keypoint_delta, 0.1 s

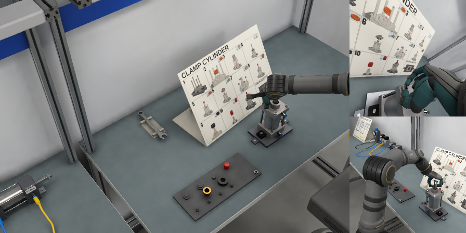R 289 1079 1075, 0 100 0, 13 0 99, 3, tips 12 27 91, 17 48 92, 6 37 61. Base. Camera 1220, -2 72 69, 100 3 0

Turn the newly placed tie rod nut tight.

R499500500501501504499501495t504505497i500495497m500500500 B500500500
